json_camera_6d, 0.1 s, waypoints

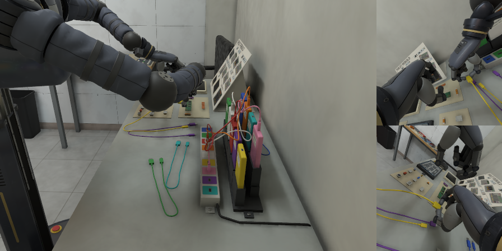R -21 -88 1160, -9 78 62, -11 -63 77, 4, tips 18 33 106, 18 60 108, 7 45 63, -10 42 56, -22 41 51. L -55 -190 1179, 31 82 49, -94 33 4, 14, tips 17 -27 106, 17 -68 108, 7 -44 74, -10 -41 66, -21 -39 60. Base. Camera 1265, 1 -90 -44
{"right": {"position": [-0.021, -0.088, 1.160], "rotation": [-0.990, 0.002, -0.141, -0.111, -0.627, 0.771], "gripper": 0.004, "thumb": [0.018, 0.033, 0.106], "index": [0.018, 0.060, 0.108], "middle": [0.007, 0.045, 0.063], "ring": [-0.010, 0.042, 0.056], "little": [-0.022, 0.041, 0.051]}, "left": {"position": [-0.055, -0.190, 1.179], "rotation": [0.130, 0.471, -0.872, -0.943, 0.331, 0.038], "gripper": 0.014, "thumb": [0.017, -0.027, 0.106], "index": [0.017, -0.068, 0.108], "middle": [0.007, -0.044, 0.074], "ring": [-0.010, -0.041, 0.066], "little": [-0.021, -0.039, 0.060]}, "base": [0.000, 0.000, 0.000]}

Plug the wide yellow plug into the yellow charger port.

{"right": {"position": [-0.027, -0.084, 1.117], "rotation": [-0.962, -0.230, -0.145, 0.074, -0.734, 0.675], "gripper": 0.000, "thumb": [0.019, 0.048, 0.098], "index": [0.021, 0.045, 0.099], "middle": [0.007, 0.045, 0.063], "ring": [-0.010, 0.042, 0.056], "little": [-0.021, 0.042, 0.051]}, "left": {"position": [-0.044, -0.182, 1.144], "rotation": [0.002, 0.528, -0.849, -0.936, 0.299, 0.184], "gripper": 0.014, "thumb": [0.017, -0.026, 0.106], "index": [0.017, -0.068, 0.108], "middle": [0.007, -0.044, 0.073], "ring": [-0.010, -0.041, 0.066], "little": [-0.022, -0.039, 0.060]}, "base": [0.000, 0.000, 0.001]}
